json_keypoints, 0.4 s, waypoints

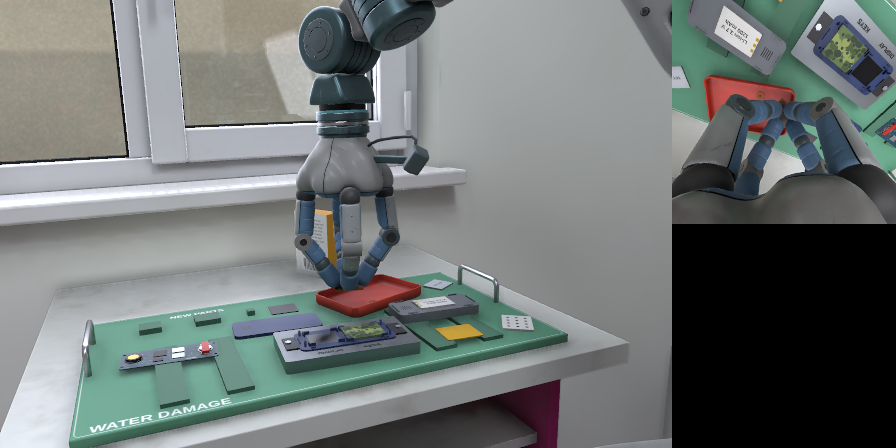R 507 207 60, -2 0 -100, 0 100 0, 14, tips 0 -16 158, 13 0 159, 0 16 158, -15 0 158. Camera -116 274 246, 98 -9 -20, -10 -99 -3
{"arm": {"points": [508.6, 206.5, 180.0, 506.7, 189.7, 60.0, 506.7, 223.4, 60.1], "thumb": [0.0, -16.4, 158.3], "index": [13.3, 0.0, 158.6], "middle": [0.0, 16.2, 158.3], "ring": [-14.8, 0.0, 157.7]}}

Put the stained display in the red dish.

{"arm": {"points": [533.4, 197.1, 155.2, 532.2, 187.5, 35.2, 532.9, 207.5, 35.2], "thumb": [0.0, -13.5, 157.2], "index": [9.1, 0.0, 156.7], "middle": [0.0, 12.2, 156.4], "ring": [-11.8, 0.0, 156.3]}}
